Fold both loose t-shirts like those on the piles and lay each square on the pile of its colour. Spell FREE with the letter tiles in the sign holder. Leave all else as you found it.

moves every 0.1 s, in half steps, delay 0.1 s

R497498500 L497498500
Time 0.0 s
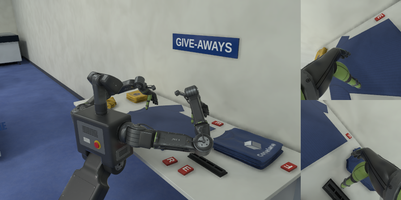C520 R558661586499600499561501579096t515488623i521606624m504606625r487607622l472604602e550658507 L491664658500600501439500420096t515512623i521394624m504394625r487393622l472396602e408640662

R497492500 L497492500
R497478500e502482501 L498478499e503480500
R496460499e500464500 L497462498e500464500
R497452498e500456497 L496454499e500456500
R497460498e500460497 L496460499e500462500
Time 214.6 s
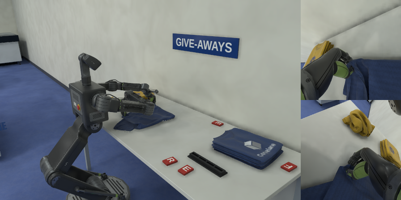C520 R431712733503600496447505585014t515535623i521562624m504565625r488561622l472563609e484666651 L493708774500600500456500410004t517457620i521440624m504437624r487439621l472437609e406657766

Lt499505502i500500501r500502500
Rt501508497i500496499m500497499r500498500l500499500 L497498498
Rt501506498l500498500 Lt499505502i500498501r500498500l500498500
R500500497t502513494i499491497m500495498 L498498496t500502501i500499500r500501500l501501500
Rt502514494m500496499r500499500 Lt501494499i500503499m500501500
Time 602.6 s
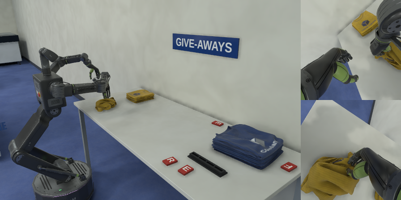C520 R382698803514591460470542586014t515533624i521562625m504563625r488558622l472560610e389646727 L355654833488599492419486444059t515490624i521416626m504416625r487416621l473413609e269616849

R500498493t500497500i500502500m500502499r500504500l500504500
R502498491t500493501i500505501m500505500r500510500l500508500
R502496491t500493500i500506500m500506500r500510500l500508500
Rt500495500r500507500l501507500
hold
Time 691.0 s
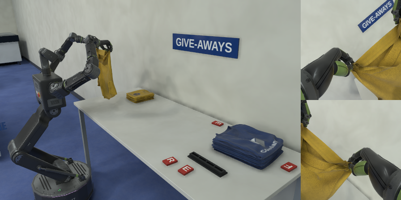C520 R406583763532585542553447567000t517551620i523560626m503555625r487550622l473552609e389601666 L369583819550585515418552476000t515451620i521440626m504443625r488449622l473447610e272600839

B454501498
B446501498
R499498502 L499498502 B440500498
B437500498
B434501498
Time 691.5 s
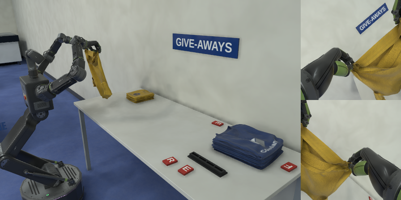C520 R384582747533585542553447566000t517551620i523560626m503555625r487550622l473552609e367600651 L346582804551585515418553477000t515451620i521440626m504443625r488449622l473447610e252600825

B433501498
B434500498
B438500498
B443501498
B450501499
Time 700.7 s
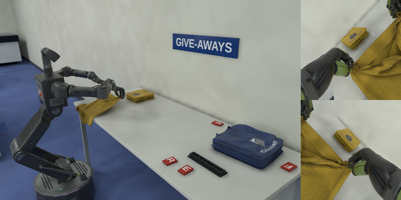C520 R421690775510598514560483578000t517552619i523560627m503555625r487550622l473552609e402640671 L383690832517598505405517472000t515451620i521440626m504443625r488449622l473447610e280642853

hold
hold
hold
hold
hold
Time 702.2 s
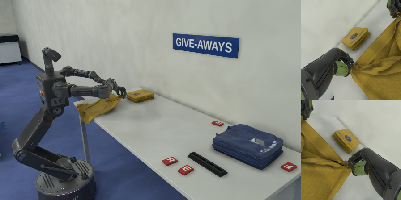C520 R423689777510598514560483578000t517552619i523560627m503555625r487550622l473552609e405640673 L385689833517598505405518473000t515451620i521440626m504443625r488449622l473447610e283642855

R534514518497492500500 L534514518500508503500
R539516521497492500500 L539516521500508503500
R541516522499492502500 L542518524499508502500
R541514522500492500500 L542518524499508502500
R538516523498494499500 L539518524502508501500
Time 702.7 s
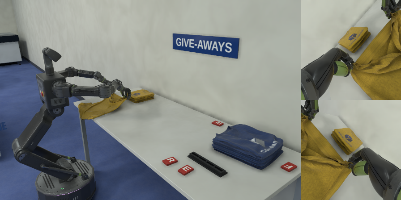C520 R433694782508599513554485583000t517552619i523560626m503555625r487550622l473552609e406642679 L395694839515599502403515480000t515451620i521440626m504443625r488449622l473447610e290643853

R536518522497494500500 L536516522502508501500
R532520521499494502500 L532518521500508500500
R530522520501494498500e499508532 L530522520500506500500e531510485
R530526520501494498500 L527524520500506500500e529512484
R529526519501494498500 L529524519501506498500e527514483
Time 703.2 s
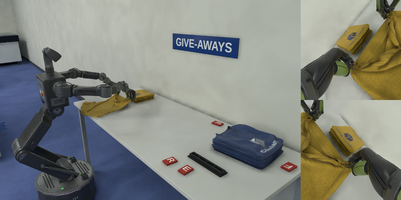C520 R443700788507599512549486586000t517552619i523560626m503555625r487550622l473552609e406644688 L405700845513599502402513487000t515450620i521440626m504443625r488449622l473447610e298646849

R525528516500496500500 L527524517501506498500
R524526515500496500500 L522524514
R521518513501494498500 L518516513501504498500
R511514508501494498500 L513512509501506498500
R505506504 L506506505
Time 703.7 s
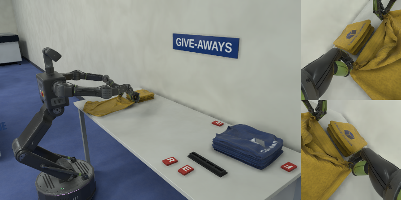C520 R450708793506599512544486589000t517552619i523560626m503555625r487550622l473552609e405649696 L411707850513599501401513492000t515450620i521440626m504443625r488449622l473447610e305650845

hold
hold
hold
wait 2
R500502500497492500500 L498502499499508502500
R500506500494484501500 L499506502499516504500
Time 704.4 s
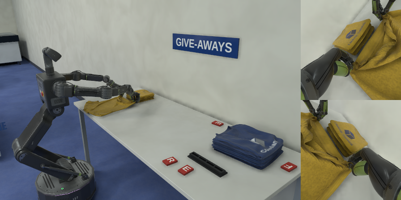C520 R450708793506599512544486589000t517552619i523560626m503555625r487550622l473552609e405650698 L412707850514599501401514493000t515450620i521440626m504443625r488449622l473447610e307651844

R500508500493482502500 L500508503500518507500
R504504498493482502500t504528480i496471486 L500506503501518508500t506470480i498528487
R502502497496488502500t503520488i497477490m501491495r500502500l500502500 L499502502501512506500t504478488i498523491m501510495r500499500l500499500
R500500497497494500500t500499500i498489496m501498498r500506500l500506500 L496498502500506503500t501498499i499511496m501503498r500494500l500495500
R498496496497496500500t500485505i500498499m501503500r500508500l500506500 L494498501502504501500t501513504i501502499m500498500r500492500
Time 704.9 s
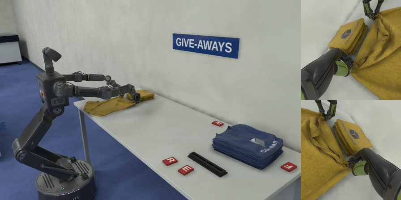C520 R451710793503600508531492595000t516552619i521560626m503555625r487550622l473552609e403652703 L412709851508600499401508508000t514450620i520440626m504443625r488449622l473447610e311653841

R500494497497496500500t500480505i502500499m501506500r500509500l500506500 L496498499502504501500t502518504i502499499m500495500r500491500l500492500
R501496496500496500500t500479505i500501499m500506500r500507500l500507500 L497498500499504502500t501519504m500495500
R500498497500496500500t500488501i500504499m500505500r500505500l500507500 L497496500499504502500i500495500m500495500r500495500l500493500
R500498493497496500500t500496500i500504500m500503500r500504500l500506500 L496496502t500504500
R499496494t499498499i500505500m500504500r500505500l500506500 L495496504502502501500t500502500i500496500m500496500r500495500l500494500
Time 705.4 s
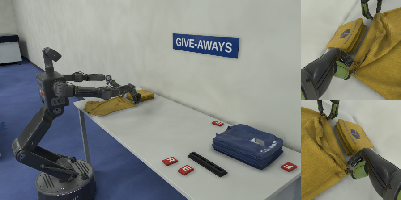C520 R452710792502600507527493596017t516529625i521561625m504563625r487562622l473563609e403653704 L412709851507600499401507512018t515471625i521438625m504437625r488438622l473437610e312653840

R499494494498498499500 L494496505502504501500
R502494494498496499500t500497500i500504500m500504500r500504500l500504500 L493494502500504503500t499503500i500496500m500497500r500496500l500496500
R504490488497498500500m500502500 L491490506m500498500
R503482485496500502500t500496500i500503500m500503500r500503500l500503500 L490482510500500503500t500503500i500497500m500497500r500497500l500497500
R505472479496500502500 L484472515501500506500
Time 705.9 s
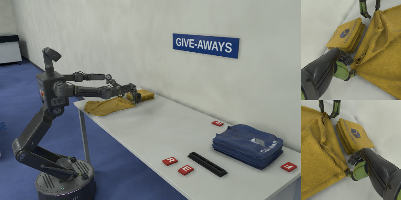C520 R452709791501600504525495597026t515527624i521567625m504568625r487568622l473570609e403652705 L411708853505600499401505514027t515474624i521432625m504433625r487432622l473430610e312653840

R507464478496500502500t500496500i500503500m500503500r500503500l500503500 L481462516501500506500t500503500i500497500m500497500r500497500l500497500
R505458476494500501500 L479456515502500504500
R500454480494500501500 L480454510501500506500
R494452478493510502500 L479452505500490507500
R487450478492520504500i500501500e507460478 L475452497498480509500t500501500m500499500e483462517
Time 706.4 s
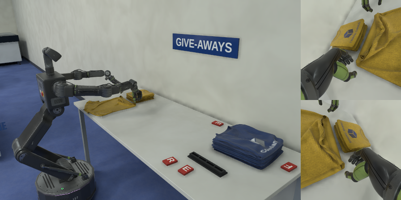C520 R454700785500600500525500597034t515522624i521571625m504571625r487572622l473574609e404647702 L406699857500600500401500514033t515477624i521429625m504429625r487428622l473426610e310648842

R475444474491524506500e506452468 L465446487499476512500e473454520
R466438468491524506500 L457440481499476512500
R462436464490524507500 L452438477499476512500
R459438465490526507500m500501500r500501500l500501500 L451440476499474512500t500501500i500499500r500499500l500499500
R458442466490526507500 L452444477499474512500
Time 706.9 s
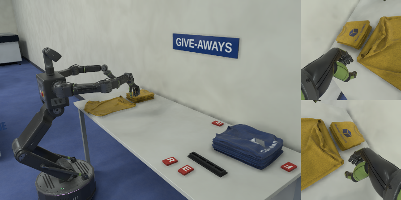C520 R448685777495600492544509589034t515522624i521572625m504571625r487572622l473574609e406635691 L397685854491600498401491493035t515478624i521429625m504428625r487428622l473426610e302636848

R461448469489524505500 L457450478498476513500
R469456475489524505500 L464458481498476513500e494462498
R477466481491522506500 L475468487499478512500
R485480489494514505500 L486482492500486507500
hold
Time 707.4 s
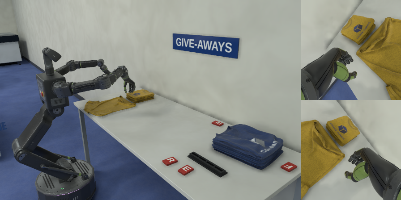C520 R439673770488598485563519575035t515522624i521572625m504572625r487573622l472575609e405626686 L386673849482598494406481470036t515479624i521428625m504428625r487427622l472425610e296626849

L498498499
hold
hold
hold
L498496496
R496498499
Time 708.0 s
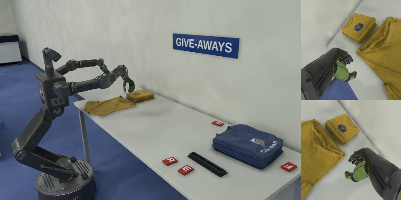C520 R438672769486598484564521574035t515522624i521572625m504572625r487573622l472575609e405625686 L386672848480598493407479469036t515479624i521428625m504428625r487427622l472425610e297626849

hold
R498498499
hold
hold
R501516518506504495500i500499500m500499500r500499500l500499500 L515514496504496491500t500499500i500501500r500501500
R504536538511506488500i499500500r500498500l500498500e503514517 L535530493506492482500i500500501m500501500l500501500
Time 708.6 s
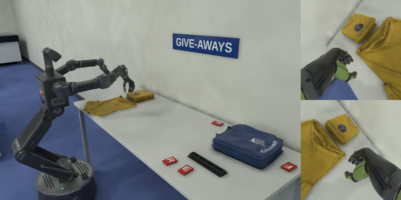C520 R439672770487598485565520573035t515522624i521572625m504572625r487573622l472575609e405625686 L386672848481598494407480468036t515478624i521428625m504428625r487427622l472425610e297626849

R508554553512508487500t500506500i500498500m500498500e501518528 L552544491508492479500t501494499i500502499m500502499r500501500
R509562562514508488500t500502500i500498500m500498500r500498500l500498500 L560550489508492479500t500499500i500501500m500501500r500502500l500502500
R511566563514508488500t500507498i500496499m500497499 L561556488508492479500t500496500i500503500m500501500
R512564558513510485500t499500500i500498500m500498500r500498500l500498500 L558554488509492477500t500501500i500501500m500501500l500502500
R507560548513510485500t500504500m500499500l500499500 L547550490509492477500t500495499i500502499
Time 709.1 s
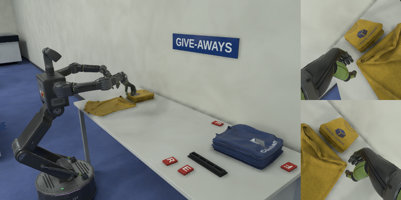C520 R442689786497600497571504570026t515528623i521568625m504569625r487570622l472572609e406632694 L402686846500600501408500461030t515474624i521430625m504430625r487430622l472427610e302632847

R506552536514508488500t501509498i500496499m500498499 L535546493509492477500t500501500i500501500
R505544521510504490500t500499500i500501500m500499500 L520542497506494485500i500500501
R503538512506502492500t500495501i500501500m500500501 L511538498504498491500
R502536507504500495500t499493502i500502501m500501501 L507534500502500494500e509518494
R502534504504500498500 L506532499502500494500
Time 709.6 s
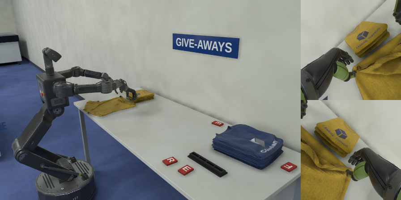C520 R444702793507600505574491566026t515527624i521568625m504568625r487569622l472571609e405640700 L410698845514599507411516457030t515475624i521431626m504430625r487430622l472428610e306641845

R502528504505500496500 L503530500
R500526503504500495500 L501528498502500497500
R499520502504500495500 L501520498504500495500
R499514502 L500514500
Re498500503 L500506500500500497500
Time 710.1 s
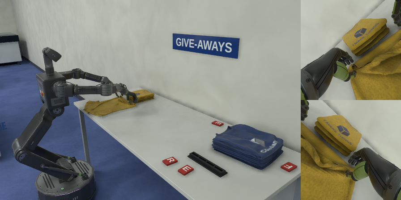C520 R445710795510599509574487566028t515525625i521568625m504568625r487569622l472571609e405645701 L411705846518598509412520457030t515475624i521431626m504430625r487430622l472428610e307645845

R498500499501500498500
L498498499501500498500
hold
hold
L498496499
